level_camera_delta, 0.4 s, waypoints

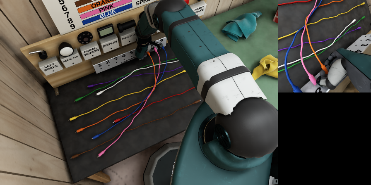R 11 929 700, 42 75 51, -67 64 -37, 12, tips 19 28 106, 18 66 108, 6 44 65. Base. Camera 990, -4 90 44, 100 4 0

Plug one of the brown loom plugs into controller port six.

R497487485500498500501t499500501i499502500m500499508 B500500500
